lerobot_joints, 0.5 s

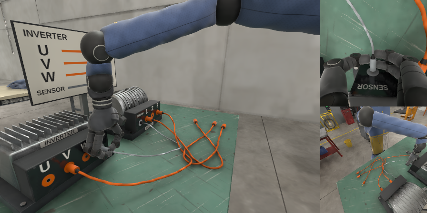R joints 105 7 -116 82 -68 17 58, 837 78 55, 0 0 -100, -29 96 0, 6, tips 0 -17 157, 15 8 158, -15 14 159. Torso joints 619. Base. Camera 360 299 389, 67 -68 -30, -71 -70 1
{"j1.pos": 105.0, "j2.pos": 7.0, "j3.pos": -116.2, "j4.pos": 81.8, "j5.pos": -68.0, "j6.pos": 17.5, "j7.pos": 57.7, "grip.pos": 4, "thumb_x.pos": 0.0, "thumb_y.pos": -17.5, "thumb_z.pos": 157.4, "index_x.pos": 15.2, "index_y.pos": 8.5, "index_z.pos": 158.4, "middle_x.pos": -15.2, "middle_y.pos": 14.0, "middle_z.pos": 159.0, "t1.pos": 618.8, "forward.pos": 0.0, "left.pos": 0.0, "turn_left.pos": 0.0}

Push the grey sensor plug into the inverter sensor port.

{"j1.pos": 105.3, "j2.pos": 7.2, "j3.pos": -115.9, "j4.pos": 82.2, "j5.pos": -68.3, "j6.pos": 17.6, "j7.pos": 57.8, "grip.pos": 0, "thumb_x.pos": 0.0, "thumb_y.pos": -0.1, "thumb_z.pos": 146.8, "index_x.pos": 15.2, "index_y.pos": -4.7, "index_z.pos": 151.0, "middle_x.pos": -15.2, "middle_y.pos": -0.5, "middle_z.pos": 151.5, "t1.pos": 618.9, "forward.pos": -0.1, "left.pos": -0.1, "turn_left.pos": 0.0}
